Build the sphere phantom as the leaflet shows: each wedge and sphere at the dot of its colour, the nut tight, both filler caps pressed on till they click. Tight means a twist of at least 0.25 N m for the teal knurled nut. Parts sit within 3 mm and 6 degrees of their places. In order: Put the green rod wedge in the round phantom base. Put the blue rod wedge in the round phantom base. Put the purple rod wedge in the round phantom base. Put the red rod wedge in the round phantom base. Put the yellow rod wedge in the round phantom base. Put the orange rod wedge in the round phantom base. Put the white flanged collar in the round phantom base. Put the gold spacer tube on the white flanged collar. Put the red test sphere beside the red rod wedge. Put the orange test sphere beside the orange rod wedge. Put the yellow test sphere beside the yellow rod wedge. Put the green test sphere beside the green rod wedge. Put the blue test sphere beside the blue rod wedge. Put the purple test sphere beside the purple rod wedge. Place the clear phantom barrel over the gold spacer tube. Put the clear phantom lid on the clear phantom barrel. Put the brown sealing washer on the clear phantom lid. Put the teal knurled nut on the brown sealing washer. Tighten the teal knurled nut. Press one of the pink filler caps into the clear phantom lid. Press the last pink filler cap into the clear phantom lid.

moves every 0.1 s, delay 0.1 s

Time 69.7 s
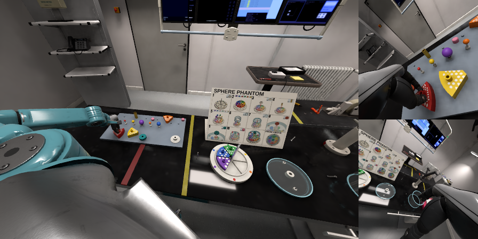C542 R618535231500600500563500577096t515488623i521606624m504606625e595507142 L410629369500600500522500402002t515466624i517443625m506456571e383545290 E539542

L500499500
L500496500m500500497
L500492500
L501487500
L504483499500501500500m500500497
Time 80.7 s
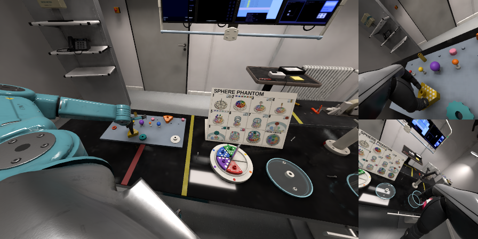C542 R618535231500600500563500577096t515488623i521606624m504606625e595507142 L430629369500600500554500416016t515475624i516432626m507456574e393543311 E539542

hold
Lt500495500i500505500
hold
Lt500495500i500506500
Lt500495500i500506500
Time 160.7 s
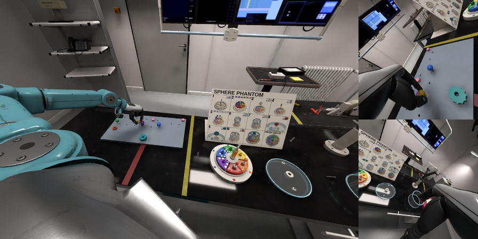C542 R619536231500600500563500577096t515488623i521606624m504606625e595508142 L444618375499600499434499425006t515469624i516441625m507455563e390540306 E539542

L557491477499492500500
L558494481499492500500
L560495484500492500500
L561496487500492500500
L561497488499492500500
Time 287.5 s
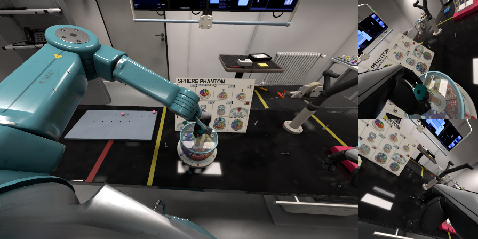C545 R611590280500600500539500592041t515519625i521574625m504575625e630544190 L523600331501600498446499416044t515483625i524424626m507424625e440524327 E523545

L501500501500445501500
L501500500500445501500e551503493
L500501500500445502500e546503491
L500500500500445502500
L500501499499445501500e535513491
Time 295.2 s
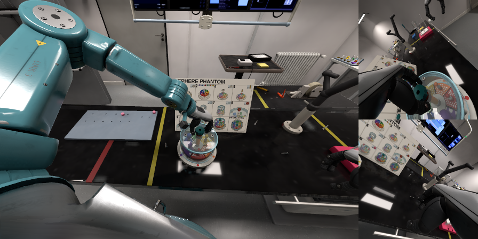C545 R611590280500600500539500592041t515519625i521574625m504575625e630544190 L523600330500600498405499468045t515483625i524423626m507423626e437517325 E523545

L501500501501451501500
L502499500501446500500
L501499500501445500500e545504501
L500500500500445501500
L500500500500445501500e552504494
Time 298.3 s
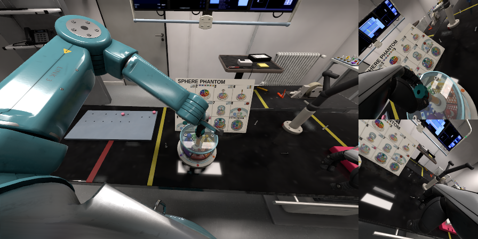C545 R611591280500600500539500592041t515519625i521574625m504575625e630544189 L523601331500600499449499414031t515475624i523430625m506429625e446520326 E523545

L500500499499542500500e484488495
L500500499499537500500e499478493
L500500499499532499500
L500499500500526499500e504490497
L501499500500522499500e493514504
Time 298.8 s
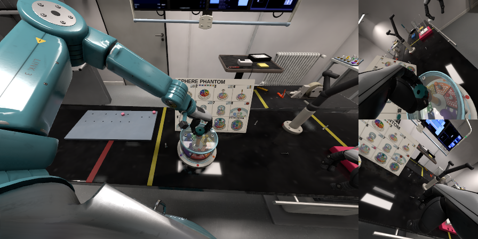C545 R611591280500600500539500592041t515519625i521574625m504575625e630544189 L523601331500600498404499473030t515475624i523430625m506429625e439513323 E523545

L501499500500521499500
L500499500500521500500
L500499500500523500500
L500500500500531500500
L500499500500539499500
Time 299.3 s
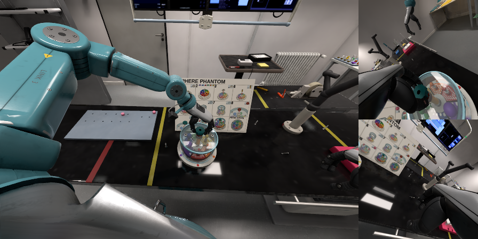C545 R611590280500600500539500592041t515519625i521574625m504575625e630544189 L523600331500600498401500512031t515476624i523431625m506430625e434525326 E523545

L500499500500546499500
L501500500500552499500e537521504
L501499500500556499500
L501499500500557499500
L501499500500557499500t500472491e558505493
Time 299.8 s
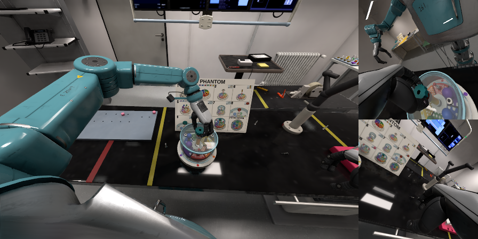C545 R611590280500600500539500592041t515519625i521574625m504575625e630544190 L522601331500600498443501582031t515476624i523431625m506430625e447540329 E523545

L501499499501557499500
L501499499501558500500
L502499499501558500500e550497482
L502499498501554500500
L501499498502548500500
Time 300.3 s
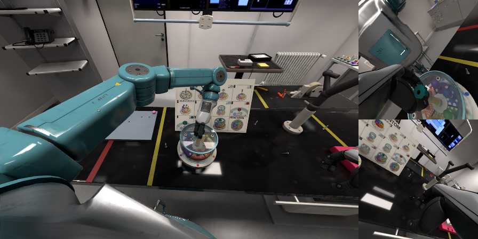C545 R611590280500600500539500592041t515519625i521574625m504575625e630544189 L523601331501600498540502591031t515476624i524431625m506430625e475542323 E523545

L501498498501536501500
L501498498501519501500
hold
hold
L501499498t500477493i499511497m500511496
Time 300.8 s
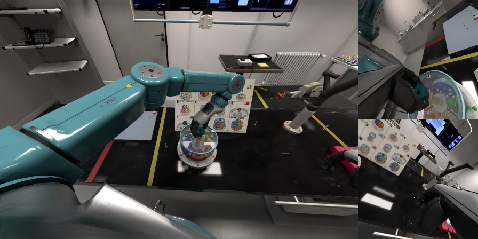C545 R611591280500600500539500592041t515519625i521574625m504575625e630544189 L523601331501600498580501560031t515476624i524431625m506430625e481541319 E523545

Lt500491498i500504499m500504499
Lt500501500i500499500m500499500
L500500499501498501500
L500500499501488501500t499501500i499498500m500498500e498498501
L500500500501477501500t499501500i499498500m500497500
L500500501501463501500t499504500i500495500m500495500
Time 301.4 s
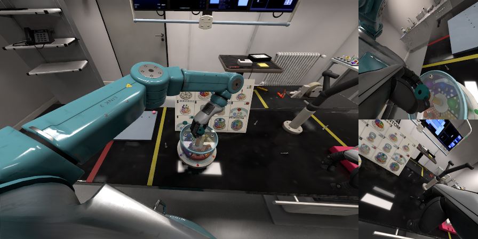C545 R611591280500600500539500592041t515519625i521574625m504575625e630544190 L523601331500600498573501569036t516480625i524429625m506428625e481541320 E523545

L499501501501453501500t499505500i500494500
L498501501501447501500t500503500i500496500e462502516
L499500500500446500500i500499500
L499499500500446500500t500499500e447496514
L499500500500446500500
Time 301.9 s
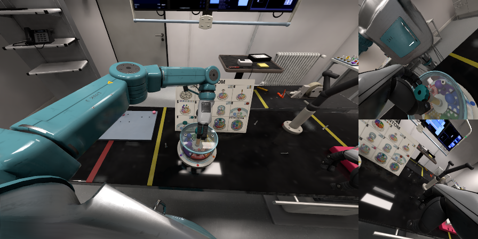C545 R611591280500600500539500592041t515519625i521574625m504575625e630544190 L523601331500600499494501600045t515484625i524423625m506424625e466542326 E523545

L499500500500446500500e444492506
L500500500500446500500
L500500500500446500500e453482498
L500501500500447500500
L500500500500454500500
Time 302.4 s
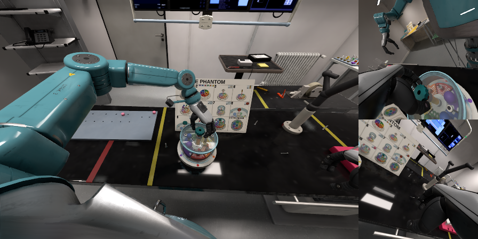C545 R611591280500600500539500592041t515519625i521574625m504575625e630544190 L523601331499600499414500551044t515483625i524424625m506424625e440537329 E523545

L500500499500461499500e490466494
L501500499500465499500e506451491
L500499499500470500500
L499499499500475500500e517463490
L499499499499478500500e505487496
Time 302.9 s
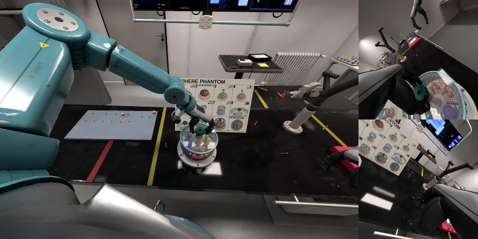C545 R611591280500600500539500592041t515519625i521574625m504575625e630544190 L523601331500600499401500489044t515483625i524424625m506424625e437516325 E523545

L500500499499479500500e494510503
L500500500500477500500e488525507
L501501500500466501500e494532509
L501500501500455501500
L501499501501453500500
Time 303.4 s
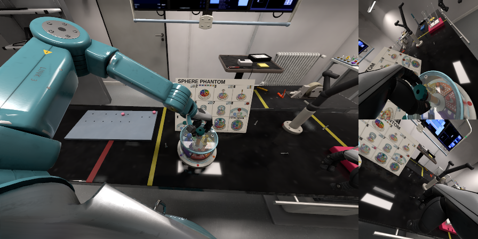C545 R611591280500600500539500592041t515519625i521574625m504575625e630544190 L523601330499600498418498443044t515483625i524424625m506424625e436521326 E523545

L502499501501460500500
L501500500501475500500
L500500500
L499500500500498500500
hold
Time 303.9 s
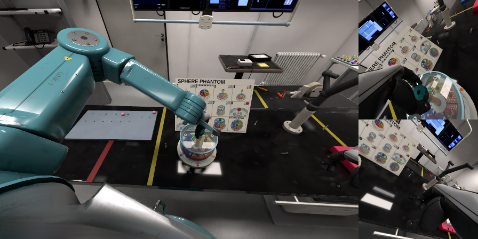C545 R611591280500600500539500592041t515519625i521574625m504575625e630544190 L523601331501600499454499411044t515483625i524424625m506424625e445525327 E523545

hold
L501500500500502500500t500495500i500505500m500505500
L500500500500503500500
L500500500500506500500t500495500i500505500m500505500
L500500500500511500500t500495500i500505500m500501500e492496499
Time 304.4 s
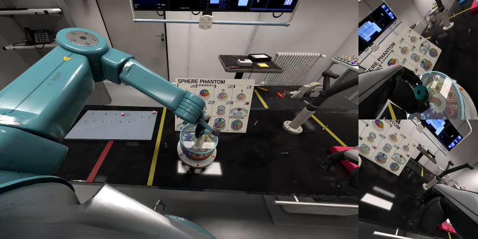C545 R611591280500600500539500592041t515519625i521574625m504575625e630544190 L523601331501600499451499413036t515479625i524428625m506427626e445525327 E523545

L500500500500524500500t500499500i500501500
L499500499500535500500t500489497i499505499m500506498
L499500499500539500500t501479494i499509497m500511496e476495497
L499501500499538500500i499510497m500512496e488485495
L499500499499536500500t501478494i499511498m500513496e498478494
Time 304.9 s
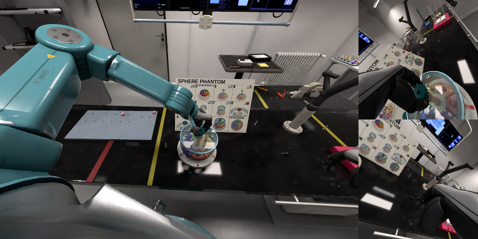C545 R611591280500600500539500592041t515519625i521574625m504575625e630544189 L523601330500600499414499448032t516476624i524430625m506428625e436524326 E523545

L499500500500532499500t501476492i498512497m500514495
L500500501500528499500t501475492m500515495e497501500
L500499501501525499500
L500499500500525500500i499512497
L500500500500529500500t499476492i499511497m500513495
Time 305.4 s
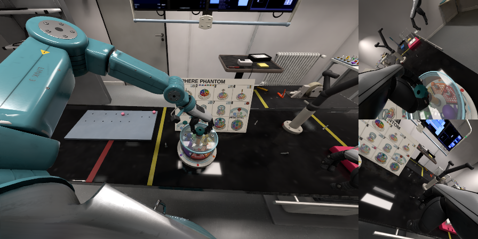C545 R611590280500600500539500592041t515519625i521574625m504575625e630544190 L523601331500600499400500498031t517475624i523430625m506429625e435521326 E523545

L500500501500536500500m500513496
L500500500500542499500t499474492i498512497
L501500500500548499500e525526504
L501500500500553499500m500514495
L501500500500557499500
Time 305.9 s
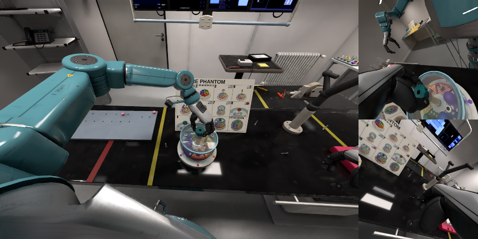C545 R611591280500600500539500592041t515519625i521574625m504575625e630544190 L523601331500600499424501565031t517475624i523430625m506429625e438538329 E523545

L501500500500558499500e558508497
L501500499500558500500
L501499499501558500500t495475492i499512497
L501499499501558500500e554498484
L501500499501558500500t490476492m500511496
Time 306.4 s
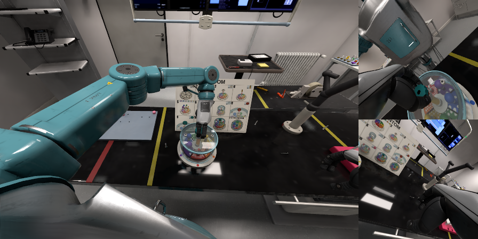C545 R611591280500600500539500592041t515519625i521574625m504575625e630544190 L523601331502600498515502599029t523474624i523430625m506431625e466543326 E523545

L500500500500495500500t487476491
hold
Lt485476491
hold
hold
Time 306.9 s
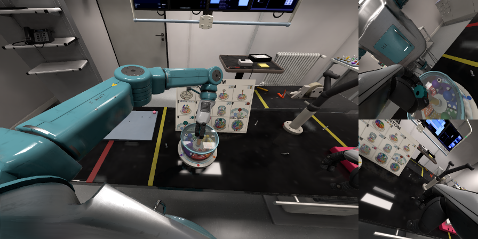C545 R611590280500600500539500592041t515519625i521574625m504575625e630544189 L523601331502600497520502598029t517475624i523432625m505429625e470544325 E523545

L502500498500504500500
L502500498500507500500t493471490i499512497m501514495
L503500498501509500500t493471489m501515494
L502500498501509501500i499512496
L502500498501509500500m500515495
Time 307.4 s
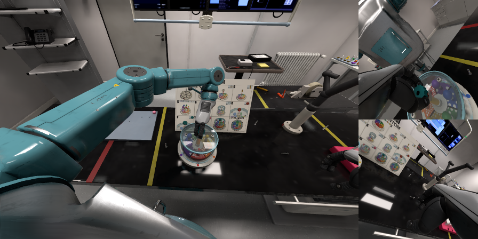C545 R611591280500600500539500592041t515519625i521574625m504575625e630544190 L522601332502600498528502596029t519475624i523432625m506430625e471544324 E523545

L502500498501509500500e507495497
Lt489471489
L501499498500504501500
hold
Lt487470488m500513495
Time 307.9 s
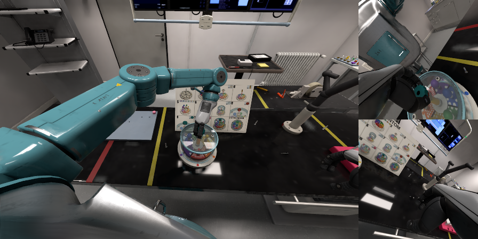C545 R611591280500600500539500592041t515519625i521574625m504575625e630544190 L522601332502600497535502594029t521475624i523431625m506431625e473543324 E523545

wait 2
Lt495485496i500506499m501507498
Lt501500500i500501500m501500500
Lt500501500i500499500m500499500
Lt498501500i500498500m500498500
Lt497501500i500498500m500497500
